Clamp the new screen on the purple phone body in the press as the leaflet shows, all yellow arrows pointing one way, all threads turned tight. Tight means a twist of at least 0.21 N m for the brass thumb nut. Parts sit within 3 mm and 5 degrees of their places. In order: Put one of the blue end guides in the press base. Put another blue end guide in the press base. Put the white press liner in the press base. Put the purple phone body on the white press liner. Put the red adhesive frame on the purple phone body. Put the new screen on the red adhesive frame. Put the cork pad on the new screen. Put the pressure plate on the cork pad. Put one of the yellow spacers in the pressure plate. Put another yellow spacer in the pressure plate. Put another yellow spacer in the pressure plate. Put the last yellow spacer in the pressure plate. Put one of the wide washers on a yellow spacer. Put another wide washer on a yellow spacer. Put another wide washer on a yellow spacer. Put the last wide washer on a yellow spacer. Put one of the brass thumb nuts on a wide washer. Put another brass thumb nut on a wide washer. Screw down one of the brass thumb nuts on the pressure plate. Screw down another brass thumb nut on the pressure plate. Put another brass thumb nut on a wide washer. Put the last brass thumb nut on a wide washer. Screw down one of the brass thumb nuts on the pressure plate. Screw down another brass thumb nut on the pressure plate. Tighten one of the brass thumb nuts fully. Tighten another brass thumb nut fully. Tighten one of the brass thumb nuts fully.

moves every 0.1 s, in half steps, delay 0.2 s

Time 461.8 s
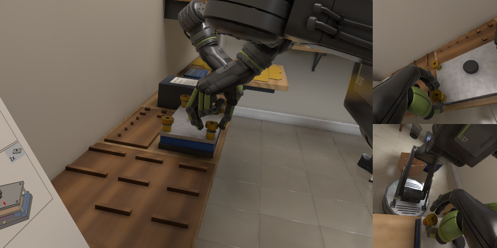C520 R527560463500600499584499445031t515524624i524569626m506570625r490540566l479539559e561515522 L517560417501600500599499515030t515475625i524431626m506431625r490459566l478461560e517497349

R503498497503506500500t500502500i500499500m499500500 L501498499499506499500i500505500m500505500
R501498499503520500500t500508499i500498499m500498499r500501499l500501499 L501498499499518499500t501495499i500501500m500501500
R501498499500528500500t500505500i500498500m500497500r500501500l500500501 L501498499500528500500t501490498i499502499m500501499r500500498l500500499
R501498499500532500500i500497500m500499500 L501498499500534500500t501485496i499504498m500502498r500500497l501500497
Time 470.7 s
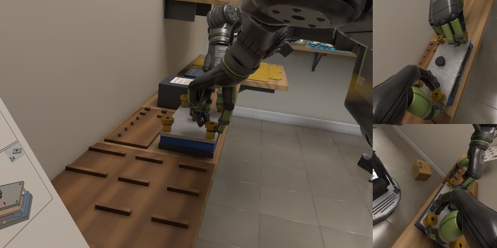C520 R526560463501600500506500400032t515523624i524570625m506570625r490540565l479539559e579516535 L517561418502600499571498430032t515477624i524430625m506430626r490460566l478460558e525490326

R503498500500390500500 L501496499499388501500l501501500
R501498499501396501500t500503500i500498500m500497500 L501498499499394501500t500496500i500503500m500504500e486494609
R503498497501426501500t500504500i500491500m500496500 L504500499499426501500t500494500i500505500m500506500
R501498499501462501500t500504500m500496500 L504498499497462500500m500506500
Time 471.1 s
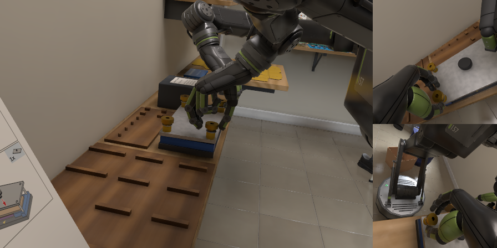C520 R526560463500600500574500433032t515523624i524570625m506570625r490540566l479539559e564517525 L517560417501600500600499501032t515477624i524430625m506430626r490460566l479461559e520487346

Rt500504500i500496500m500496500 L504498499499486499500t501500500i499505500m500505500
Rt500499500i500501500m500496500 Lt501497499i499500500m500501499
R501498499501500499500t500499500i500499500m500498500 Lt501492498i499502499m500502498r500500499l500500499
Rt500505499i499496499r500500499 Lt501490498m500503498r500500497l500500497
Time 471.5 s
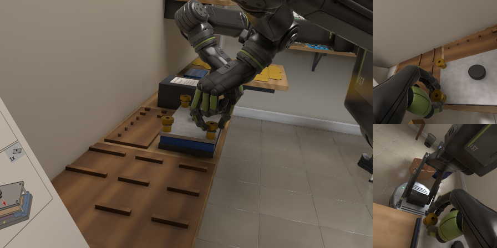C520 R526560463500600500589500455023t515527624i524564625m506565625r490540566l479539559e557517519 L517560417501600500596499527024t514475625i524436625m506436626r490460566l479461559e519487356

Rt501511498i499494499m500498499r500500497l500500498 Lt501493498m500502499
Rl501500497 Lt501492498m500503499r500500497l501500497
Rt501511498i499493499m500497499r500500497 Lt501491498i500503499r500500497l501499498
Ri499493498m500497499r500500497l501501497 Lt502490498m500504499r500500497l501499498
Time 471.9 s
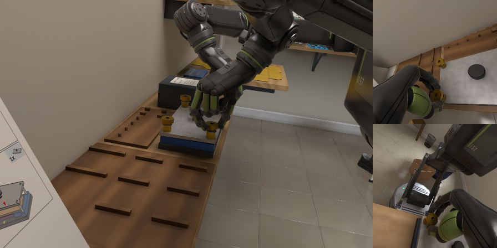C520 R526560463500600501589500455021t515527624i524564625m506563625r490540564l479539558e557517519 L517561417501600500596499527022t514473624i523436625m506437625r490460563l479461557e519487357

Rr500500497 Lt502489498r500500497l500500498
Rr500500497l500500498 Lt502487497i499504499m500505498r500500497l500500498
Rr500501497l500500498 Lt502486497l500500498
Li499505499m499506498r499499498l500499498
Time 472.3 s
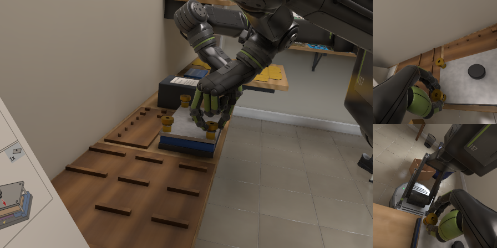C520 R526560463500600501589500455020t515528624i524563626m506563625r490540561l479540555e557517519 L517561417501600500596499527021t514473624i523437624m506437625r491460560l479460554e519487357

R501500499500506500500r500501498l500501498 L499496499500504500500
R501500499500516500500 L499496499500512500500l500499499
R501500499500548500500e526494528 L499498499500544500500t502486496m500505498r500499499l500499499
R500500497501582501500r500501499l500501499 L499498499500582500500e507498418
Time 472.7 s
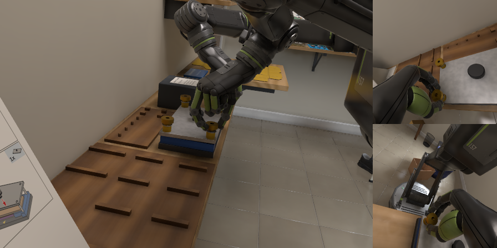C520 R526560463500600501588500452020t514528624i524563625m506563625r490541558l479541553e557517519 L517560417501600499597499525020t514473624i523437625m506438625r490460557l479460552e519487356

R500498497501604501500t503511497i499493498m500497499 L500496500503604500500
R500500497500610500500t504513497i499493498l500501499 L500498500503612500500m500503499r500498499e521512387
R500500497500602500500t504512497r499501499 L500498500503606500500
R501498499500590500500t504513497 L501496499501594501500e527500426
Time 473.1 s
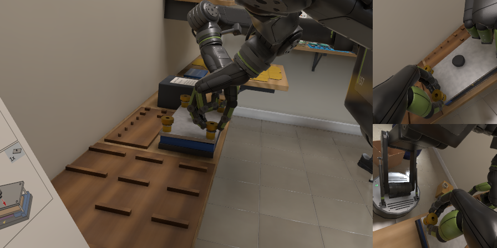C520 R526560463500600501542501409020t513528624i524563625m506562624r490542557l478542551e567515528 L517561418502600499594498465020t515473624i523437625m506438625r490459557l478459551e521487342

R500498500500582500500t504515496i498492498m500497499r499501499 L501498499503584500500
R501500499499574501500 L500498500503574500500e518490470
R501500499499566501500t504512497i498493498 L500498500503568500500t499486496
R501498499500564500500t504511497i499494498m500499499 L500496500503564500500
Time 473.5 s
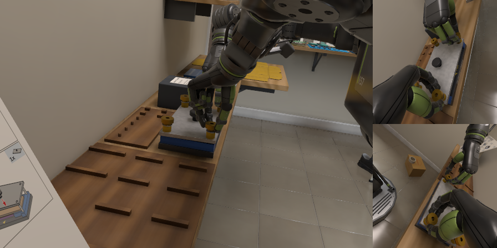C520 R526560463501600501478501403019t514528624i524563625m506562624r490543556l478542551e582514537 L518561418502600499551498414020t516472624i523437625m506438625r490457556l478459551e526488325

R500500497501564499500t504513497i499493498m499497499 L500496500503564500500e491552483
R500500497503566500500t504515496i499492498 L501496501503568500500e481588490
R500500497501570501500 L501496501501572499500e479598502
R501500499500572500500e490518496 L501496501501574499500e476600522
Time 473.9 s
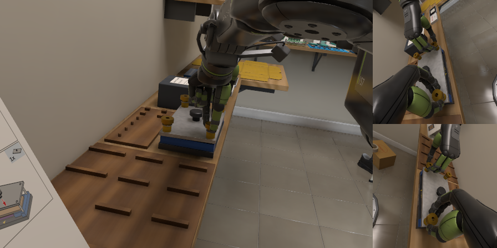C520 R526560463501600500435501424019t514528624i524562625m506562624r489543556l478542551e588513540 L518561418501600499505499400020t516472624i523437625m506438625r490457556l478459551e526492322

R500500500501582499500t505516496e467536485 L503498500501584499500
R500500500503588500500t504512497i499495498m500498499 L503498500501588499500t498490498i500504499m500503499
R500500500501564501500t502504499i499498499m500499499 L503496500501564499500t500497500i500502500m500501500
R500500497501532501500t500499500i500501500m500501500 L503496500501532499500t500501500i500499500m500499500
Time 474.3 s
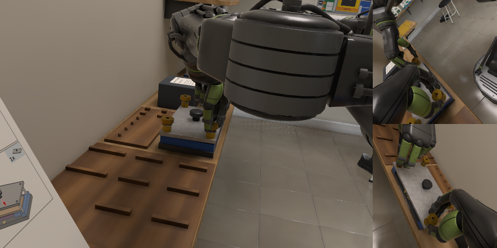C520 R526560463502600499404501472019t513528624i524562625m506561624r489543556l478542551e587515539 L518561417501600499449499414020t515472624i523436625m506437625r490457556l478459551e522511326

R500498497503506500500t500497500i500503500m500504500 L503496500501506499500t500503500i500497500m500497500
R501500499501486499500t501496500i500506500m500506500 L503498500500486500500t500504500i500495500m500495500
R501500499501452499500t502496500i500508500m500507501r500500503l501498503 L501498499499452501500i500496500m500496500
R501498499500422500500t502497500i500506500r500499504l500499503e546490519 L501498499499422501500m500496500r500500501l500500501
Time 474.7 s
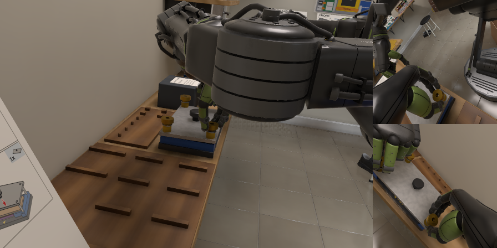C520 R526560463501600499401501488026t513524624i524565625m506565624r489543556l478542551e582517537 L518561418501600499435500424027t515475625i523433625m506435625r490457556l478459551e520513331

R503496500499416501500t502500500m501503501r500498507l501498505 L501498499500416500500i500499500m500497500r500500503l500501503e523452450
R501496501499422501500t501502500r500500504l500499503 L501498499501424501500i500499500r500501503e522420469
R500498500499428501500r500501504e501496501 L500498497501428501500t499500500r500502506l501502505e521416481
R500496497499430501500t500501500r500500502l500500502 L499496499500430500500r500501504l500501504
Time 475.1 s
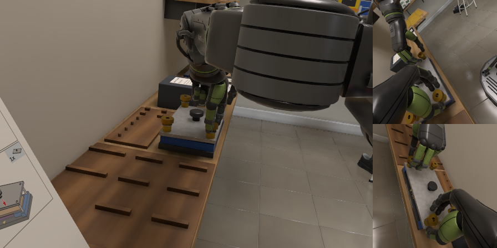C520 R526561463501600500419501442034t515522624i524571625m506570625r490541561l478540555e588516539 L518561418501600499481499402031t516477625i523431625m506431625r490457558l478459553e523507323

R501498499499432501500r500500502 L501498499501434499500r500500504e510448507
R501500499500434500500 L501500499500436500500r500500502l500500502
R501498499500434500500r500499501l501500502e464500485 L501498499500434500500r500500502
R503498497500426500500r500499501 L501498499500424500500r500500502l501500502
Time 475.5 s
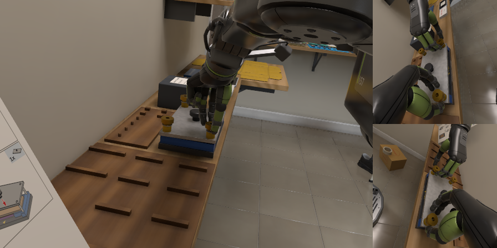C520 R526561463501600500458500409032t515523624i524571625m506570625r490542564l478540558e587516539 L517561418501600499530499405032t515477625i523430625m506430625r490459563l478461557e526492322

R504496499499418501500 L500496500500416500500r500500502
R504498499499410501500r500499501 L500496500500410500500r500501501e477486567
R503498500500398500500 L500498500499398501500r500501501
R501498499500390500500e418502440 L501498499499388501500e475484612
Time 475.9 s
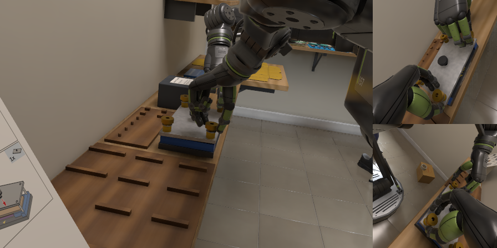C520 R526560463500600500514500401032t515523624i524571625m506570625r490541565l479540559e578517535 L517561418502600500577498437032t515477625i523430625m506430625r490459566l479461559e524490328

R501500499500392500500 L501498499499390501500
R504498499501410501500t500505500i500491500m500495500 L503496497497408500500t500494500i500504500m501505500
R504498499501444501500 L506498497497444500500
R501498499501478501500t500505500i499495500m500495500 L504498499497478500500t501499500i500504500m500505500
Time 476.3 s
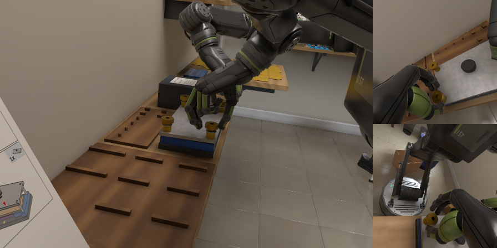C520 R526560463500600500580499440032t515523624i524571625m506570625r490540566l479540559e562518523 L517560418501600501600499510032t515477625i523430625m506430625r490460566l479461559e520487349

R501498499503500500500t500499500m500495500 L501500499500498500500i500504500m500505500
R500498497501524499500t500505499i499498499m500499499r500500499e510494513 L501500499500522500500i500504500e503494480
R500500497500562500500t501511497i499495498m500497498r500500497l500500498 L501500499499562499500t501494499i500500499m500500499
R501498499501592501500 L501498499500592497500t501489498i500501499m500501499r500500498l500500499e511500408
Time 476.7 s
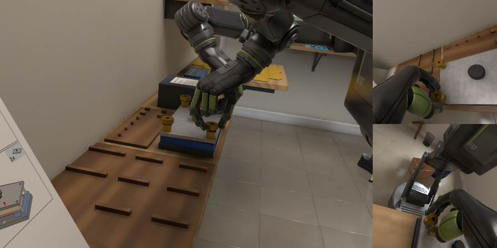C520 R527560463500600500587500451024t515526625i524564625m507563625r490540566l479540559e558518519 L517560417501600500597499523025t515476625i523436625m506437625r490460566l479461559e519488356

R501498499503608500500t502510497i499494499r500500497l501500497 L503498500501608499500t500485497i500502499m500503498r500500497l500500497
R501498499500602500500t503511497m499497499r500500497 L501496499501602501500t499486496i500504499m500505498l501500497e521514398
R501496499499570499500t503512497i499493498l501501498 L500496497503570503500t498486496m499506498r500500497
R501496499499542499500r500500497l500500498 L497496497503540500500i499504499r500500497l501499498
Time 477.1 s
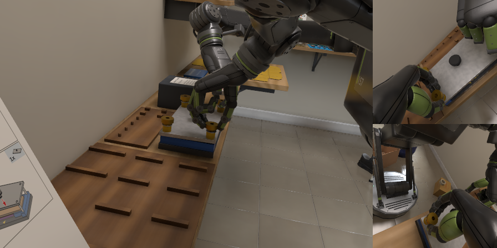C520 R526561463500600501537501407020t513528624i523563625m507563624r490540563l479540557e569518529 L518561418502600499590498457020t517472625i523438624m507437625r490460564l479461557e521488339

R503498497500530500500t504514497i499492498m500496499l500500498 L496496499501528499500m500507497l500500498
R503498497500528503500t504512497i499494498m500497499r500501497l500500498 L496496499501526501500t497488496r500500497l500500498
R501498499500528500500t505513497i499493498r500501497l500501498 L497496497501528501500t496487496l500500498e511492483
R500498497500526500500t505514497m500497499l500501498e520492511 L497496497500528500500i500502499m500505498r500500497l500499498
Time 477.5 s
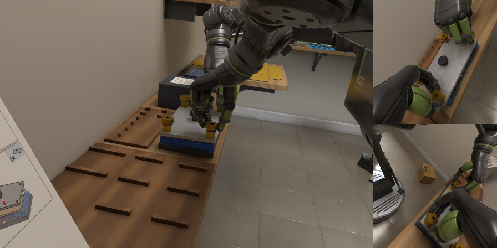C520 R526561463501600500505500400019t513528624i523563625m506562624r490540560l479540554e577517534 L518561418501600499572498430019t518472624i523438624m506437624r491460561l479460555e524490329

R501498496500526500500t504512497r500501498l500501498 L497496497500526500500
R503498497500530500500t504513497 L499498499501528499500
R503498497501542501500t504514496r500501499l500501499 L499498499501540499500t495487496r499499499l500499498
R501498499503554500500r500502499 L497496497500554500500
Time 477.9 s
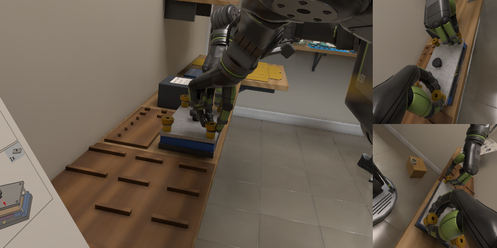C520 R526561463501600500485500401019t514528624i523563625m506561624r490541557l478541552e581516536 L518561418501600499555499417019t517472624i523438624m507437624r491460558l479459553e525488325

R501498499500560500500 L499496499501560501500
R500498497500564500500 L497496500503564500500r500499499e497540489
R500498497500568500500e514486505 L497496500501568499500e487580490
R500498497503572500500 L497496500501570499500e480602500
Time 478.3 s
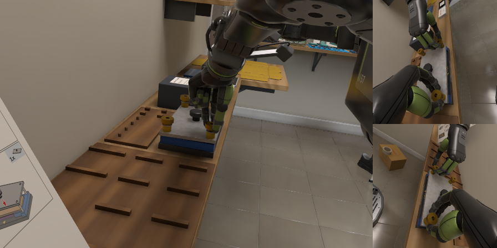C520 R526561464501600500447500415019t514528624i524563625m506561624r490543556l478542551e587515539 L518561418501600499519499402019t516472624i524438624m507437625r490459557l478459551e527489323

R500498497503574500500e489510495 L497496500501574499500r500498499e478600517
R500500497500582500500e474534489 L497496500501584499500
R501498499500590500500t504511497i499494498m500498499 L499496501501590499500t497490497m499505498
R500498497501568501500t502504499i500498500m500499500 L500496503501566499500t499497499i500501500m500502499r500501500
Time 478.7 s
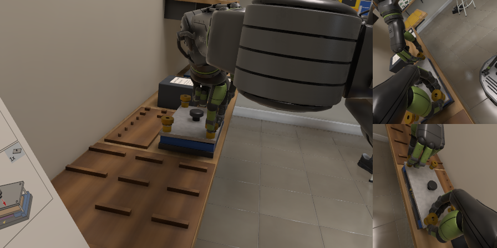C520 R526561464502600500411502455019t514528624i523563625m506561624r490543556l478542551e588514540 L518561417501600499465499406019t516471624i524438624m507436625r490458556l478459551e523507323

R499498496501534501500t500499500i500501500m500501500 L500496503501534499500t500501500i500499500m500499500
R500498497501512501500t501498500i500504500m500503500 L501496501501514499500t499503500i500497500m500497500
Rt501496500i500506500m500506500 Lt499504500i500496500m500496500
L503496500500500500500t499503500
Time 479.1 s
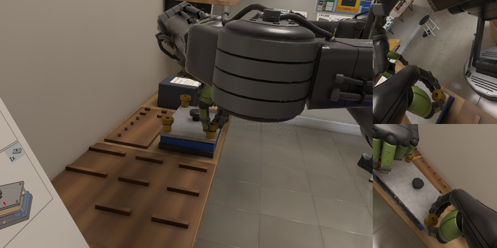C520 R526561464501600499400501493022t512526624i524563625m506562624r490543556l478542551e581518536 L518561417501600499431500428022t518473624i524436624m507435625r490458556l478459551e519513332

Rt501498500 Li500499500
Rt501500500i500502500m500502501r500499502l500499501 Lt499501500i500499500m500498500r500501502l500502502
Rm500502501r500497503l501498505 Li500498500r500502506l500502505
R501498499500496500500t501501500m500502501r500498506l500499503 L501498499500494500500t499500500i500497501r500501505l500501504
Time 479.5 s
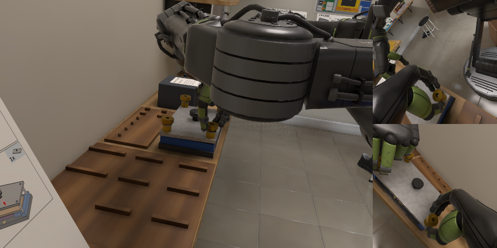C520 R526561463501600499400501494030t514522624i524568625m506567624r490543556l478542551e580518536 L518561418501600500431500428029t517476624i524433624m507432625r490458556l478459551e519513332

R501498499500486500500m500502500r500499504l501499505 L501500499500484500500m500499500l501501506
R501498499501456499500i500501500l501499504 L501500499500454500500m500499501r500500502
R501498499500424500500r500500502 L501498499499424501500t499500500i500499500r500500502
R501496499499416501500r500500502l500499502e541488518 L501496499500416500500r500500502e523450450
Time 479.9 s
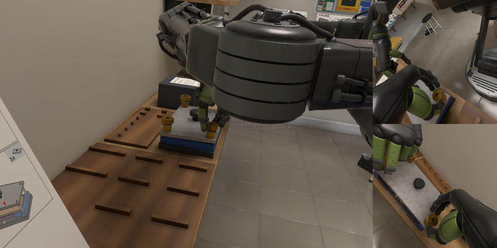C520 R526561463501600500401501485032t514523624i524570625m506570625r490540561l478540556e581518536 L518561418501600499438500422031t516477624i524430625m507430625r490459561l479461557e520513331

R501496499499422501500r500500502 L501496501500422500500r500500502l500500501e521420467
R501496499497428500500r500500502l500500501 L500498500500428500500r500500502e518414487
R501498499497430500500r500500502 L500498497500432500500r500500502
R501498499499434501500r500500502 L500498497500434500500e511446503
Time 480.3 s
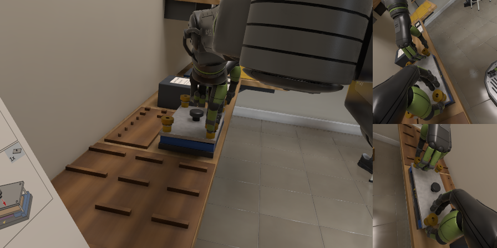C520 R526561463501600501426501432032t515523624i524570625m506570625r490540564l478539559e589516540 L518561418501600499493499400032t515477624i524430625m507430626r490460564l479461559e524503322

R501498499499434501500 L501498499500434500500
R501498499499434501500e469504486 L503498500500434500500
R503498497500428500500 L501498499500426500500
R503498497500418500500 L499496499501418501500
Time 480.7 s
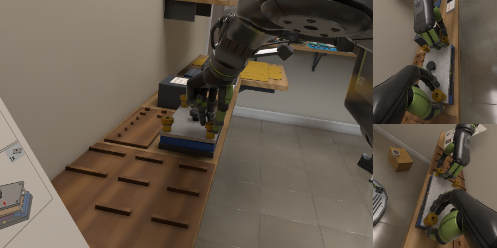C520 R526561463501600500468500405032t515523624i524570625m506570625r490540566l479539559e586517538 L518561418501600499540498409032t515477624i524430625m507430626r490460566l479461559e526491323

R503498497500410500500 L500498500500410503500e476494563
R504498499499398501500e426504453 L500498500499398501500e473484594
R503498500499390501500 L501498499499390501500
R503498500500392500500 L501496499499390501500e482490613
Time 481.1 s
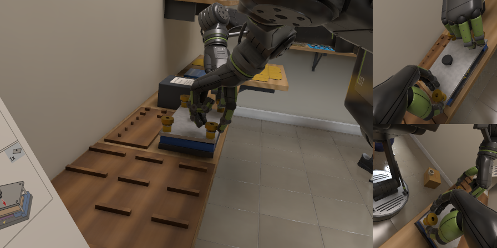C520 R526561463501600500530500404032t515523624i524570625m506570625r490540566l479539559e574519533 L517561418501600500587499450032t515477624i524430625m507430626r490460566l479461559e523490331

R501498499500406500500t500504500i500493500m500496500 L503498497499404501500t500496500i500507500m500506499
R501498499501440501500i500491500 L503498497497440500500i500509500
R503498497501476501500t500504500i500496500 L504498499499474499500t500496500i500504500m500505500
R504498499503500500500t500504500m500496500 L504498499500498500500t500501500i500504500m500504500
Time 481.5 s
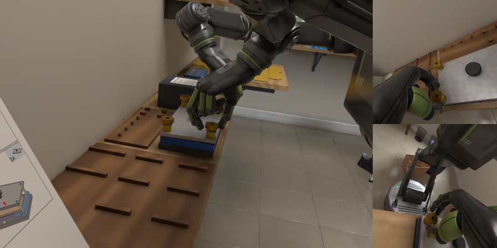C520 R526560463500600499586499449028t515525624i524567625m506568625r490540566l479539559e559520521 L517560417500600500598500521028t515476624i524433625m507433625r490460566l479461559e519488353

R501498499503520500500t500499500i500501500e510496510 L501500499500520500500t501497500i499500500m499500500
R500500500501558501500m501496501 L501500499499558499500t501492498i499503499m499503498r500500498l500499498
R501500499501590501500t501504499i500498500m500501500e559500554 L501500499499590499500t501486496i499505498m500504497r500500497l501500497
R501500499501608499500t501510498i499495499m500498499r500500498l500500498 L501500499501608499500t501486496m500504498l501500497e521508387
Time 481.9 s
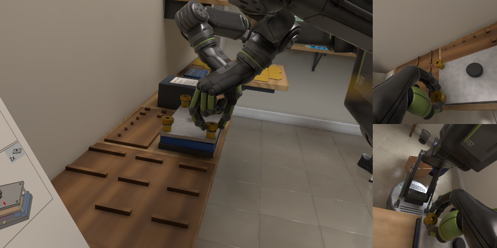C520 R526560463500600500582500443024t514526624i524565625m506564625r490540566l479539559e558519520 L517560418501600500599499514023t515475624i523437625m506436625r490460566l479461559e519488354

R499496499500610500500t502515496i499493498m500496497r500500497 L500498497501610499500t500487497i500505499m500504499r500500497l501499497
R499496499500600500500t502515496m500494497l501500497e573488548 L500496497501600501500m500505499r500500497l501500497
R499496499500590500500t502511498i499495499m500496499r500500497 L500498497503590500500t499488497i499505499l500500498e527496435
R499496499499580501500t502509498i499496499r500500497l501501498 L500498497501582499500r500500497l500500498
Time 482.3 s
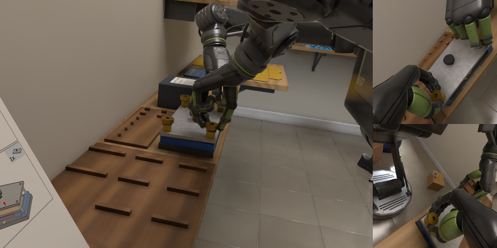C520 R526561463501600501519501402021t514528624i524564625m506564625r491540564l479539558e573519531 L518561418502600498581498441019t517472624i524438625m506437624r490460562l479460555e522489334

R499496499499572501500l501501498 L499498499503572500500l500499498
R499496499500566500500r499500497l500500498 L499498499503566500500
R499496499500564500500t501510498l500500498 L499498499503564500500r499499498l500499498
R499498499501566501500r500501497l500500498 L499498501503566500500e489558489
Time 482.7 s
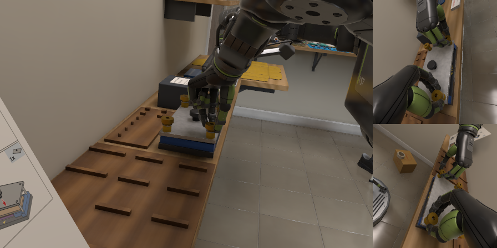C520 R526561463501600500462501407021t515528624i524564625m506563625r491540561l479540555e585516538 L518561418501600499535498407019t517472624i523439625m506437624r491460558l479460553e527489324

R499498499503568500500t501512497l500501498 L500498500501570499500e482592493
R499498499501572499500t501511498r500501498 L500498500501572499500t498487497r500499499l500499499e479600510
R499498499500580500500t502513497i499496499r499501499l500501499e483526492 L500498500501580499500e478594531
R499498499501592501500t502514496i499495498m500496498r499501499l500501499 L500498500501592499500
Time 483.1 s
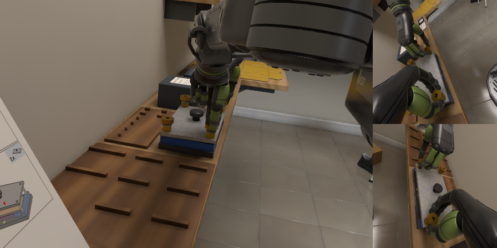C520 R526561463501600500423501436021t514527624i524563625m506563625r490541557l479540552e589515540 L518561418501600499486499401019t517472624i523439625m506438624r490459557l479459551e525500322

R497498500500580500500t502507498i500498499m500498499 L500498500501582499500t499494498i500503499m500502499
R497498500500548500500t501500500i500501500m500500501r501499500l500499500 L500496500501548499500t500501500i500501500m500501500l500501500
Rt501498500i500503500m500503500r501499501l500499501 Lt500503500i500498500m500498500r500501500
R501498499503498500500t501497500i500505501m500505500 L501498501501498499500t499504500i500496500m500496500
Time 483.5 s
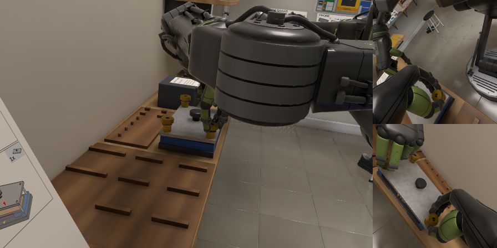C520 R526561463501600499401501488022t512526624i524562625m506563625r490542556l478542551e583519537 L518561417500600499434499425020t517473624i524438625m506437624r490458556l478458551e520514330

R501498499503470500500t502497500i500505501m500505500 L500498500500470500500t499504500i500496500m500495500
R503500497501434499500t501498500i500504500 L501498499499434501500m500497500
R504500499499416499500m500502500 L501496499500416500500t499500500i500496500m500498500r500501502l501500501e525460446
R503496500499420501500 L503496500500420500500m500498500r500500505l501501505e522430457
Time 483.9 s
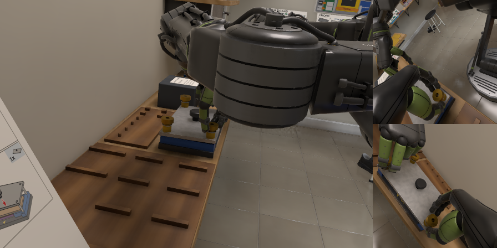C520 R525561463501600500403501477031t514522625i524567626m506568625r491541557l478541552e583519537 L517561418501600499444499417029t517477624i524434625m506433625r490459556l478459551e520514330

R503496500499426501500t500501500i500501500m500502500r500499502l501500502 L500496500501426501500t498499500i500497500m500498501r500500505e521412476
R501498499499428499500t501501500r499500504l500500503 L501500499500430500500r500500503l500501503
R500498500499432499500r499500503l500499503 L500498497500432500500r500499504l500500503e513442498
R501500499499434501500t501501500i500501500r499501504 L500498497500434500500m500499500l500500503e507452510
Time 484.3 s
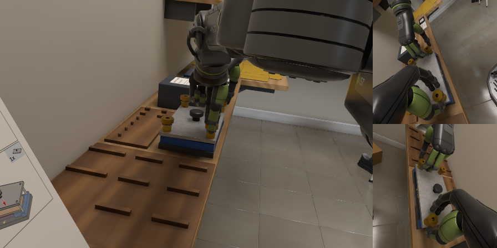C520 R526561463501600500432501427033t514522625i524569625m506570625r491540559l478541553e589518540 L517561418500600499500499400031t516477624i524431625m506430625r490460561l479460555e525501322

R503498497499436501500r500500504l500500502 L501496499500436500500
R504498499500430500500r500501503l501500502 L503498500500430500500r500500502l500500502
R504498499500422500500r500500502e447504474 L500498500501420501500
R503500497499416501500r500500502l500500502 L499498499501414501500r500501501
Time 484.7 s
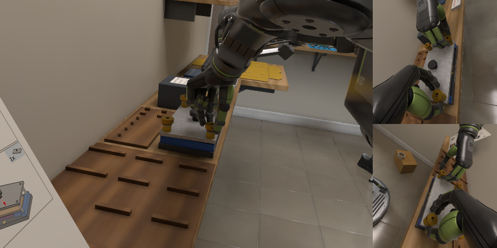C520 R526561463501600500475500403032t515523625i524570625m506570625r490541564l478540556e584519538 L518561418501600499547498412032t515477624i524430625m506429625r490459564l478461558e526491323

R501498499499404501500l500500502 L501498499500404500500e474486581
R503498500500392500500 L501498499497392500500
R503498500500390500500e420492439 L500496500499388501500e478486618
R501498499500396500500t500504500i500498500m500497500l501499501 L501498499499394501500t500497500i500503500m500504500
